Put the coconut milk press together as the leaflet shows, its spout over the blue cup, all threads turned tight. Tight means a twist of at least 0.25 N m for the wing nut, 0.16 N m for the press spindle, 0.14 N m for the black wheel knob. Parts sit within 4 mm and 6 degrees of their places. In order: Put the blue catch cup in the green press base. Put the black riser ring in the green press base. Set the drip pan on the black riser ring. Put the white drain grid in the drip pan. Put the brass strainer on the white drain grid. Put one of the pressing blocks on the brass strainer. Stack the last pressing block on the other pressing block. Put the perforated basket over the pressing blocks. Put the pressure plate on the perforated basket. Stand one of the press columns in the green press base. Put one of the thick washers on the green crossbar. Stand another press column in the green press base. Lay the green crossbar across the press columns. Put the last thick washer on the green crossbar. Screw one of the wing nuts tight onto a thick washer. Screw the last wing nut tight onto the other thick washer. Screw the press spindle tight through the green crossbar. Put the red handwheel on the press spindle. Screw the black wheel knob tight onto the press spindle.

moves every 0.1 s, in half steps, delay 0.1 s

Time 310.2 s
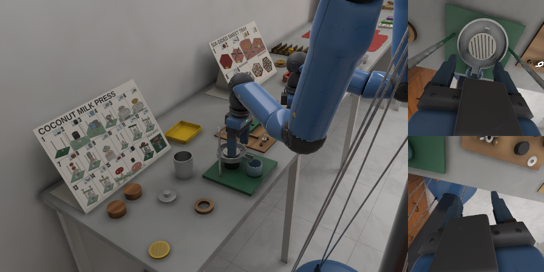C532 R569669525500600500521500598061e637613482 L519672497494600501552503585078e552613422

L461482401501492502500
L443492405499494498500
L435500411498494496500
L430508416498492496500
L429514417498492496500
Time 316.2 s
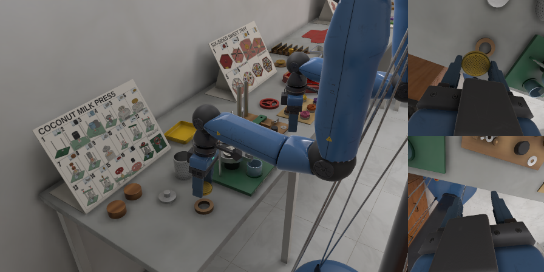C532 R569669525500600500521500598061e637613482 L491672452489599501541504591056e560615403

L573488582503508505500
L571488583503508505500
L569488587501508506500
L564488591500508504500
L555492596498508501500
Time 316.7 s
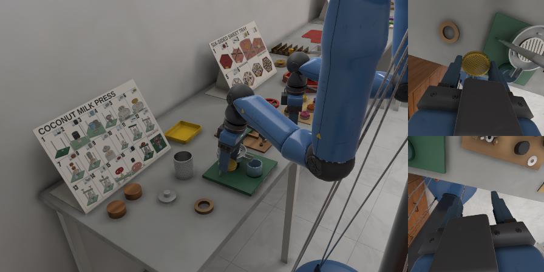C532 R569669525500600500521500598061e637613482 L510669475482598502548507588056e559615403

L542496600496508495500
L521500599495508489500
L501506589498508486500
L487514564500506482500
L480520541501504479500
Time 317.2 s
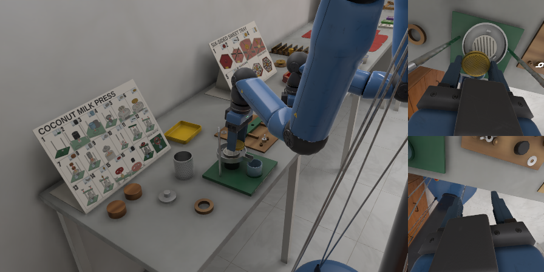C532 R569669525500600500521500598061e637613482 L517669500490600499555506584056e552612424

L484520521501504484500
L491516509500502491500
L497512504
L501508502
hold
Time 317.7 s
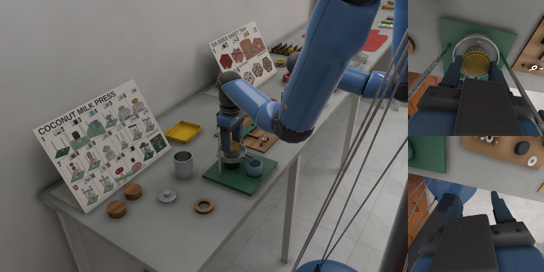C532 R569669525500600500521500598061e637613482 L513674505500600500556500583056e546609432

L502504499
L500502500
hold
hold
hold
L500508500
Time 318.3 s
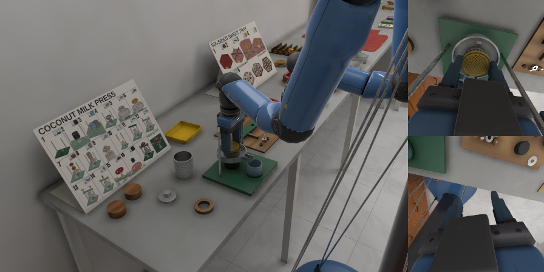C532 R569669525500600500521500598061e637613482 L514675505500600500556500583056e546609432

L500516500
L499516498
L499512498
L500506500
hold
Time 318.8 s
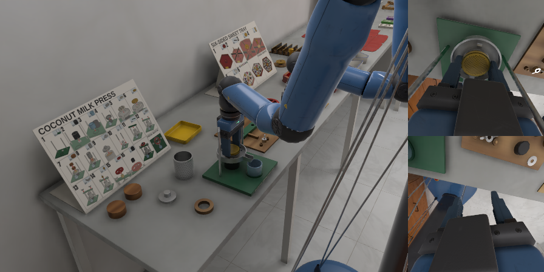C532 R569669525500600500521500598061e637613482 L513678504500600500556500583056e546609432

hold
L502500499500500500512
hold
hold
hold
hold
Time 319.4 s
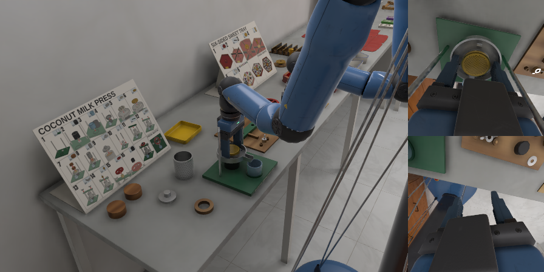C532 R569669525500600500521500598061e637613482 L514678505500600500556500583068e546609432

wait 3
L500492500
L496482502499502498510
L479474512496508497500
L458472518491514495500
L432474497490516494500
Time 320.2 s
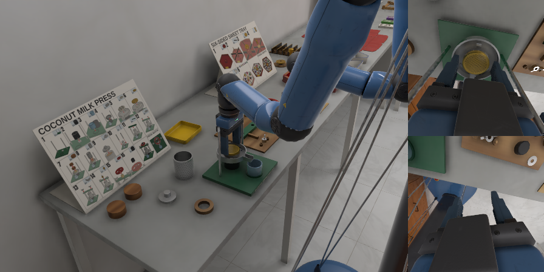C532 R569669525500600500521500598061e637613482 L512675506501600499559500581068e545608434

L416476469492518493500
L417484443496516495500
L426490425502512499500
L435494416504508500500
L442496412504508503500
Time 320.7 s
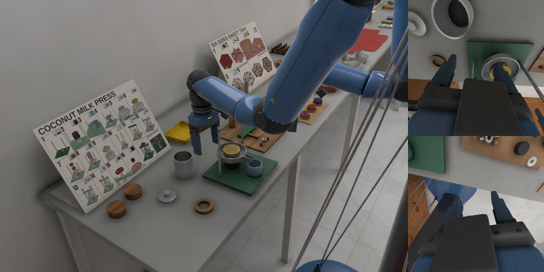C532 R569669525500600500521500598061e637613482 L491670496505600494570501571078e536606435

L451496417504508505500
L459498424505508506500
L468498438505506506500
L476498451504506505500
L486500467
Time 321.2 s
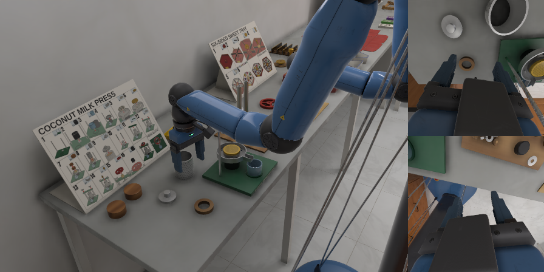C532 R569669525500600500521500598061e637613482 L478669474501600499575500566078e538610422

L492500479501502502500
L496498491
hold
hold
B501500499
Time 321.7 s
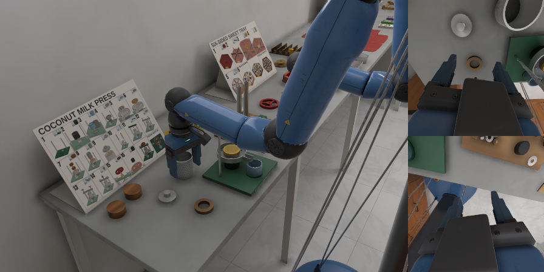C532 R569669525500600500521500598061e637613482 L476669469500600500576500564078e539611419

B505500492
B513501480
B521502468
B528502459
B530501455
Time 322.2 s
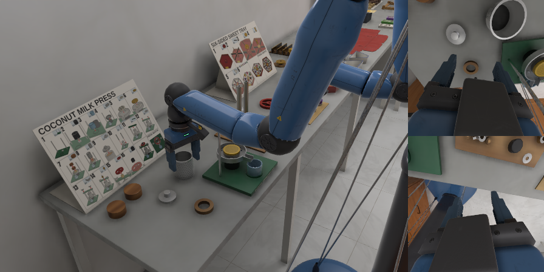C532 R571668529499600501526499596061e635613483 L475668478500600500580500560078e534611426

B529501456
B525502461
B518501471
B509500485
hold
